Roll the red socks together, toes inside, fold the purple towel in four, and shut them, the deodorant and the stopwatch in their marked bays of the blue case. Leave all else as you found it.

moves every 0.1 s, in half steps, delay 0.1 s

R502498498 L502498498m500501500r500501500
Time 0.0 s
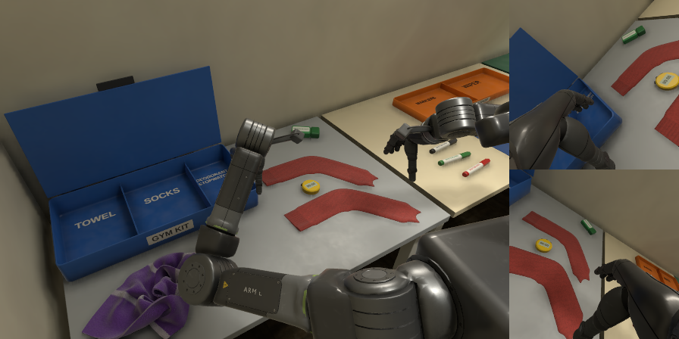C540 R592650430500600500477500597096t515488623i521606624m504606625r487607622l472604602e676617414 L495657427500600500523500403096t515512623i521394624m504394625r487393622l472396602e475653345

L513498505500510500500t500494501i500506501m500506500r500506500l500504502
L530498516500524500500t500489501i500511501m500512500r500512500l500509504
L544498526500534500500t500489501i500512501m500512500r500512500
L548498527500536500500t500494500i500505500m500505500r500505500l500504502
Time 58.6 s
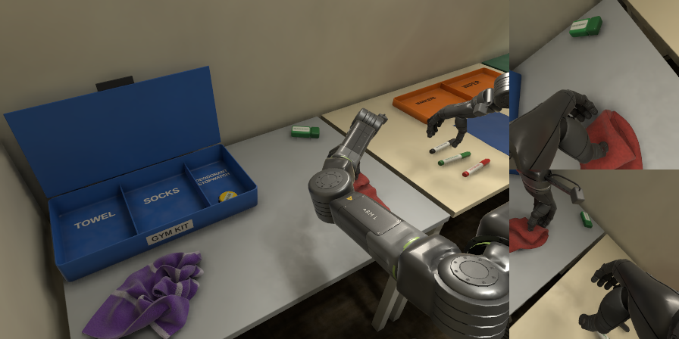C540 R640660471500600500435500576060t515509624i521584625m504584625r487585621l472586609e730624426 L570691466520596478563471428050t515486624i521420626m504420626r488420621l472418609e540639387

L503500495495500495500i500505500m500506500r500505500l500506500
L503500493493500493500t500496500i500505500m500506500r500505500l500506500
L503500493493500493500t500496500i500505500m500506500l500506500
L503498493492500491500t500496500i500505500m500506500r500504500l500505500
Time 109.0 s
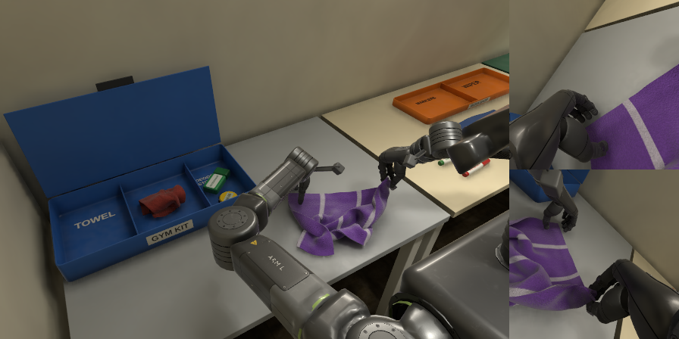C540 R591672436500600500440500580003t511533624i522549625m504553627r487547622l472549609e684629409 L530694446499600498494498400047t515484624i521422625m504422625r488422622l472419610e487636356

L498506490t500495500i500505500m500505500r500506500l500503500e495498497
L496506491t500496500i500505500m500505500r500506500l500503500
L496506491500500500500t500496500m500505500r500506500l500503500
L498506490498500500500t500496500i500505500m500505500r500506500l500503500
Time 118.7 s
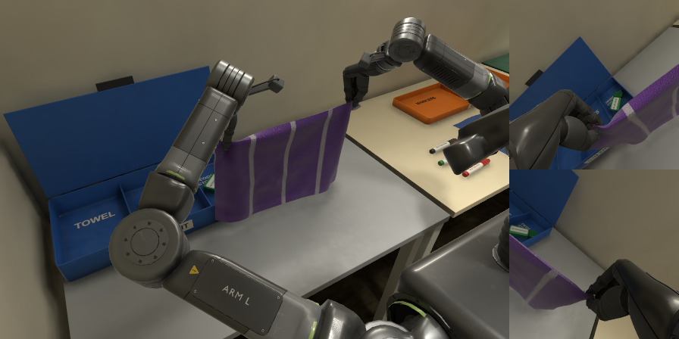C540 R564623459499600501445498583000t514538624i521550626m502548625r487547622l472549609e646609425 L481623414499600500540501408000t513463624i522450625m501450626r488454622l472451609e463601323

R538568427491500494500e549530492 L538568427491500496500
R546556415491500494500e551526490 L544554416491500496500
R549538411493500495500e550516486 L547538411493500495500
R549538409493500495500e548514484 L549538411493500497500
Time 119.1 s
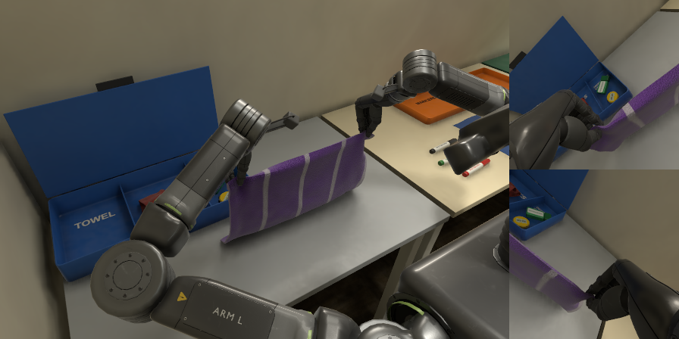C540 R572636443503600496445505583000t514538624i521550626m502548625r487547622l472549609e657616423 L489636398502600494540494408000t513463624i522450625m501450626r488454622l472451609e458607314

R545546418493500495500 L545546418493500497500
R540554427491500496500 L540554425491500496500
R537556431491500496500 L537556431491500496500
R536556434493500495500 L536558434491500498500
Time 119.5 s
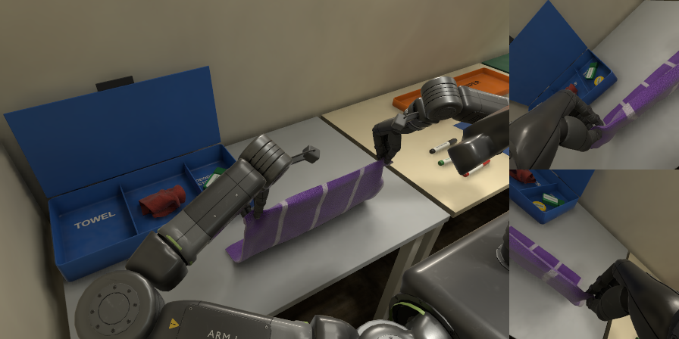C540 R581647427506599491445511583000t514538624i521550626m502548625r487547622l472549609e666619420 L498646382504599490540489409000t513463624i522450625m501450626r488454622l472451609e456610305

R529564443493500495500 L530564445491500498500
R524572456491500496500 L522572457491500496500e497522484
R518576466491500496500 L520576465491500494500
R516572470493500495500e512522489 L516572468491500496500
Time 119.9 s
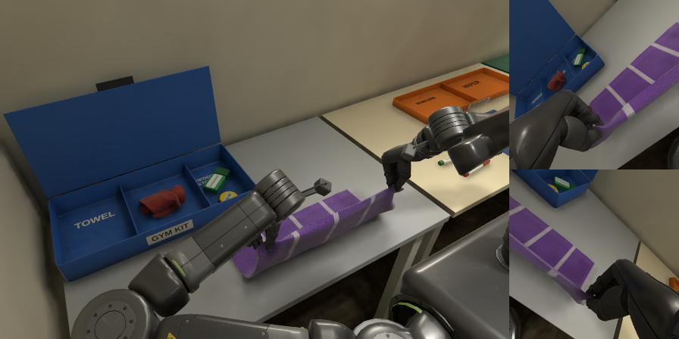C540 R587660416509599486446517582000t514538624i521550626m502548625r487547622l472549609e672624417 L504660371506599484539483410000t513463624i522451625m501450626r488454622l472451609e455615300

R510546480495500497500 L512546477
L504516491
hold
hold
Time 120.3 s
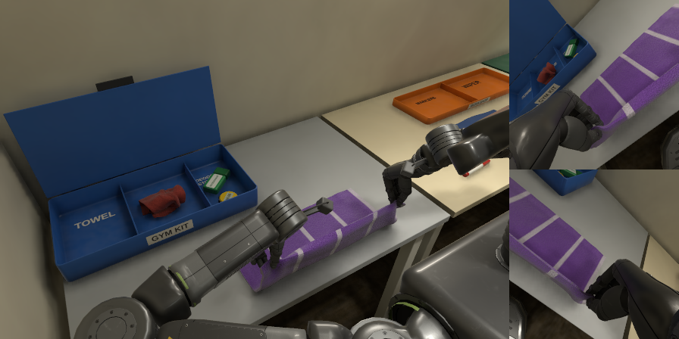C540 R589669413511598483446520582000t514538624i521550626m502548625r487547622l472549609e674628416 L506669367508598481539480410000t513463624i522451625m501450626r488454622l472451609e454619299

R502498498
hold
hold
hold
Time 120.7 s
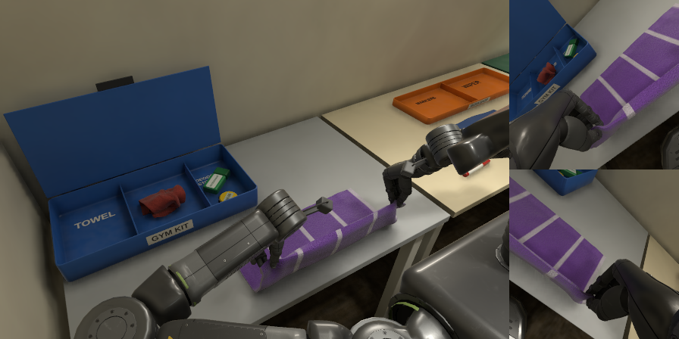C540 R589669413511598483446520582000t514538624i521550626m502548625r487547622l472549609e674628416 L506669368508598481539479410000t513463624i522451625m501450626r488454622l472451609e454619299

hold
R493502514505508503500 L496502501507498503500
R485506527511518506500 L493508504511494506500
R482510534516522507500 L491512506516492507500
R480510535516522507500 L490510510516492507500
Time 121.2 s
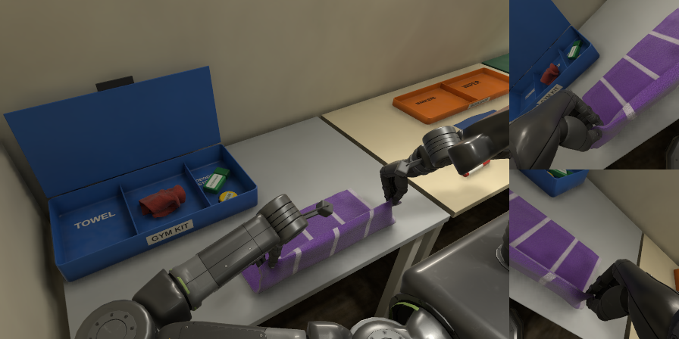C540 R587670417507599487452515587000t514538624i521550626m502548625r487547622l472549609e673629416 L505670369506599486542485411000t512463624i522451625m501450626r488454622l472451609e454619298

R474510544516514507500 L479508527516494507500
R466510556516506509500 L467510549516498507500
R462510563516500509500 L462510563516500507500
R464512562516500507500e479508508 L462512563516500509500
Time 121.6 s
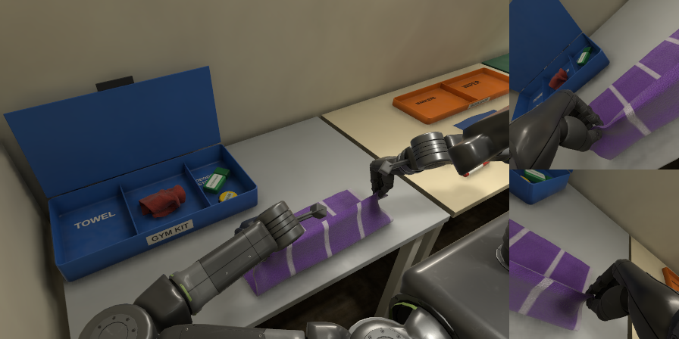C540 R580672427501600497459503591000t514538624i521550626m502548625r487547622l472549609e669631418 L499672377501600497545497411000t512463624i522450625m501450626r488454622l472451609e454622298

R465524558518500507500 L465524558516500509500e503516516
R468536553520500508500 L468538553518500509500e502520512
R469546551518500509500 L469546549518500509500e502526508
R471550549518500509500 L471550547518500509500e504532511
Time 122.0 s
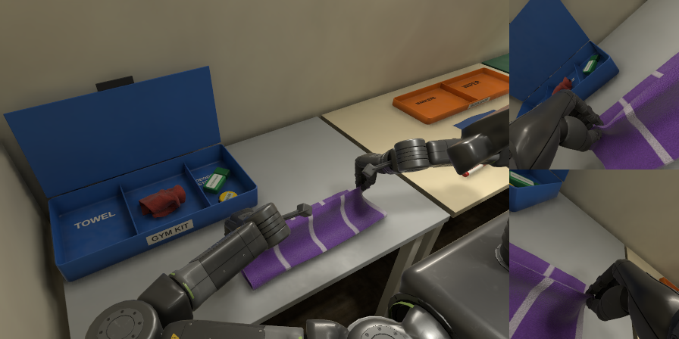C540 R573678440496599509459490591000t514538624i521550626m502548625r487547622l472549609e665635419 L492678389495600509545510411000t512463624i522450625m501449626r488454622l472451609e455625301

R477560537516500507500 L477560537516500507500e506536511
R486570523511500506500m503492496 L485568526511500506500m504512494r500499500e506538509
R493548514507500505500t504520491i498489495m502497497r500505500l499504501 L491548514507500505500t505477491i497510495m503506496r500495500l499496501
R495518507t502503498i500505500m501510500r500509500l499511501 L495518507t503495498i499496500m501495498r500489500l501492501
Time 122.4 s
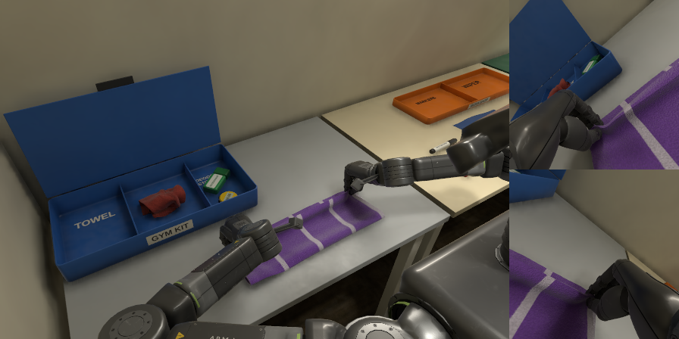C540 R568691447492598518460480590000t514539624i521550626m504548626r487547622l472549609e662641419 L487691397491598517544520412000t513463624i523450626m505449627r487453622l472451609e456632303

R497500505t501491501i500513500m500515500r499520502l499518501 L497500505t502508500i499492499m498488499r500485501l499486501
R499500506t501488502i500514500m500514500r500514501l501513499 L497498505t502511500i500486500m500487499r500490500l500485500
R497500507t501486502i500512499m500510500r500507499 L497498507t502512501i499487499m500490499r500492499l500491499
R497498505t501490501i500505500m500504500r501502498l501503499 L497498505t501509501i500492500m500496500r500495499l501495499
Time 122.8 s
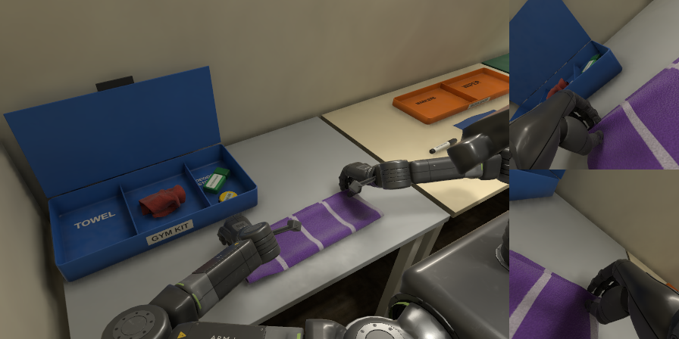C540 R567692449491598519460479589017t515532624i521564626m504563625r487565623l472566610e661643419 L486692398490598518544521413017t515469624i521438625m504436626r487439622l472435610e456634304

R498498502t500492501i500501500m500501500 L499498504t501506501i500499500m500501500
R498496502t501491501i500501500m500502500r500504500l500504500 L499494504t501508500i500498500m500498500r500495500l500496500
R498478500t500490500i500503500m500503500r500504500l500504500 L498476502t501508500m500497500r500495500l500496500
R500456498498500498500i500502500 L500454500500500498500i500497500
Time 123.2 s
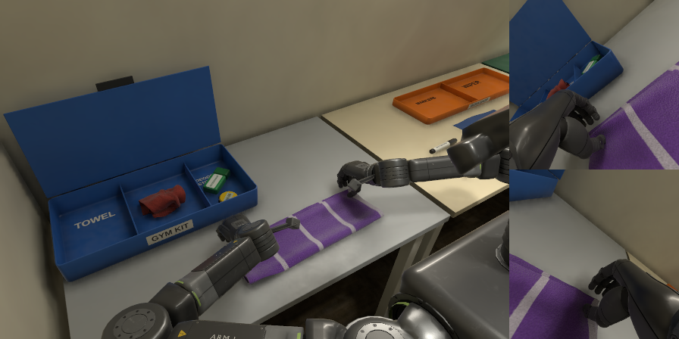C540 R567691450491598519460479589028t515525624i521567625m504567625r488567621l473569609e661643419 L485691399490598518544521413029t516477624i521433625m504433625r487432621l473431609e456634304

R503436495491498496500t500490500i500507500m500507500r500507500l500507500 L503436495491498496500t500507500i500493500m500493500r500493500l500493500
R505428493484496491500i500510500m500511500r500511500l500509500 L505430493482496491500t499507500i500489500m500489500r500490500l500489500e496454513
R507426493475494489500t500497500i500509500l500508500 L507428493475496487500t499504500i500491500m500491500e497448517
R507434493473494487500l500505500 L507434493475496487500e499454516
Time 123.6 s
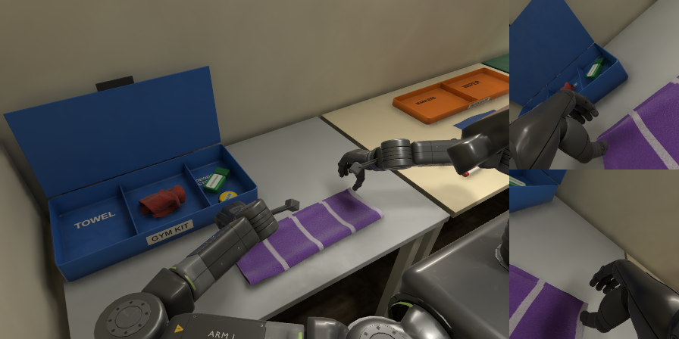C540 R567679449495599511458488590048t515514624i521576626m504577625r488577621l473578609e660637421 L486679398494599510546512412047t515485624i521423625m504423626r487423621l472421609e456628305

R505454493482496491500 L505454495484498491500
L505482495493500495500
R502496498
hold
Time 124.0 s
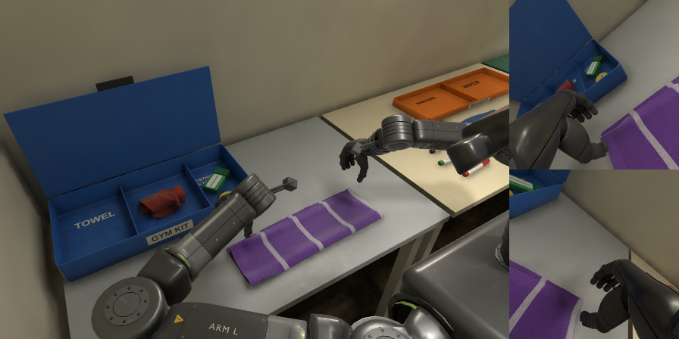C540 R568672447500600500456500590050t515514624i521579626m504579625r488580621l473581609e659631422 L487672397500600500548500412050t515486624i521421625m504421626r487420621l473418609e456621308

hold
R540484518500494500500t500506500i500495500m500495500r500495500l500495500 L531498512498516502500t500503500i500497500m500497500r500497500l500497500
R579470537500488500500r500490500l500490500 L564498526498530502500
R606460548500486502500t500506500i500495500m500495500r500495500l500496500e596472460 L585498536498538500500
R603462547500486502500t500504500i500495500m500495500r500495500l500496500e587472458 L584498534498538500500
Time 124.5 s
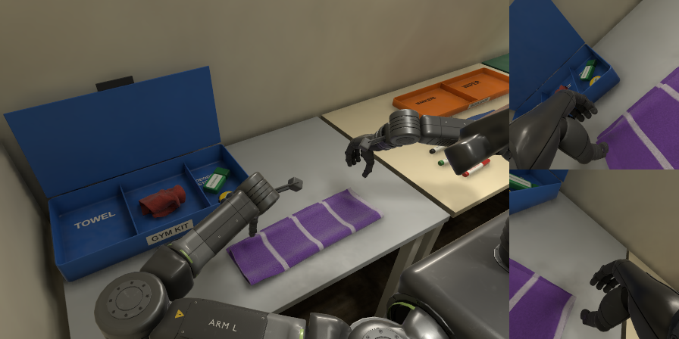C540 R575669451501600500452500588043t515518624i521575626m504576625r488575621l473576609e666630420 L493672399500600499538500408054t515488624i521418625m504419626r487418621l472416609e457622312

R601462547500486500500t500504500i500495500m500495500 L582500532498538500500
R599462545500484500500t500504500 L580500533498538500500e524496560
R597460546500484500500t500505499i500497499 L580500533498538500500e526494560
R592462543500486500500t500501500i500499500 L580498533498536500500e528496558
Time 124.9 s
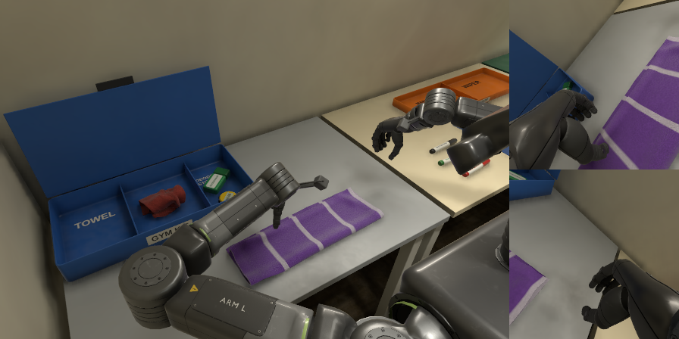C540 R596662461500600500443500582032t515523624i521570626m504570625r488570621l473572609e683625411 L510672407499600498512498401055t515488624i521418625m504418625r487418621l472415609e461622323

R558478525 L580498531498536500500e532500559
R522488510i500501500 L578498533498538500500e534500556
R500498498 L576500532498538500500e538502558
L578500531498536500500e542502557
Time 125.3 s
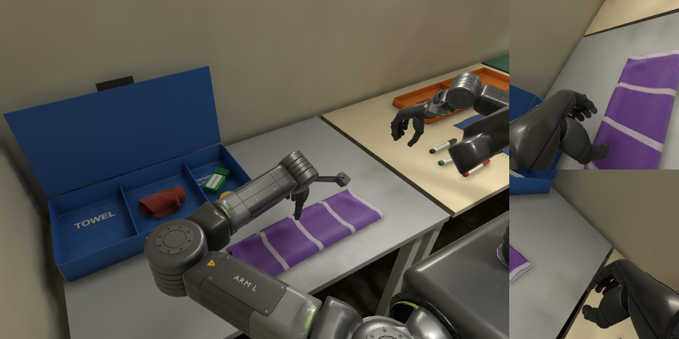C540 R609657467499600500438500578030t515524624i521569625m504570625r488570621l473572609e689623406 L526672414497600496486496401055t515488624i521418625m504418625r487418621l472415609e467621336

L580498531500536498500e546504556
L580498533500538500500e548504556
L580498533498538500500e554506556
L578498531498538500500e558506556
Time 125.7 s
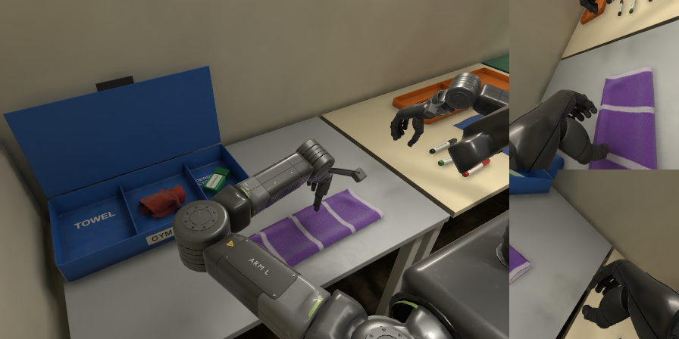C540 R609657467500600500438500579031t515524624i521569625m504570625r488570621l473572609e689623406 L543673421496600495460494408055t515488624i521418625m504418625r487418621l472415609e476621347

L578498531498536498500e561506551
L578500531500536500500
L580498531500536500500
L580500531498538500500
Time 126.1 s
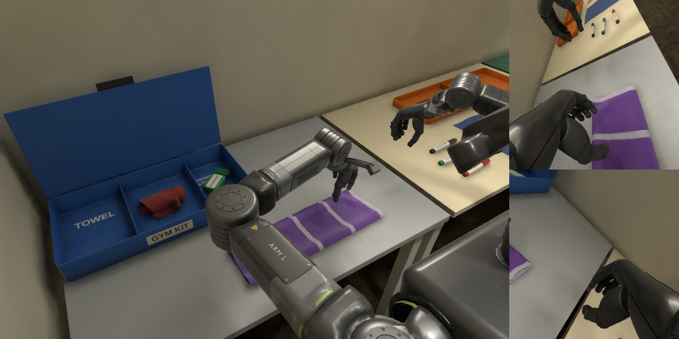C540 R609657467500600500438500579031t515524624i521569625m504570625r488570621l473572609e689623406 L559673428494600495437492422055t515488624i521418625m504418625r487418621l472415609e489623358

L578502531498538500500
L573508530500536500500
L553534520500526500500
L528554509500514500500
